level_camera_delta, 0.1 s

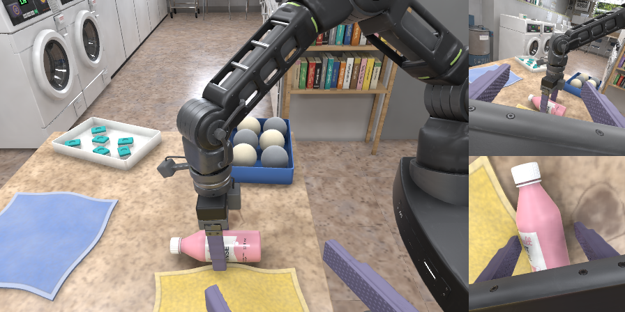R -34 509 464, 6 100 0, 3 0 100, 83. L 36 259 195, -43 7 90, 90 3 43, 110. Camera 537, -1 55 83, 100 2 0

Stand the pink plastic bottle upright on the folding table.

R500502499500500500500 L500500500500500500500
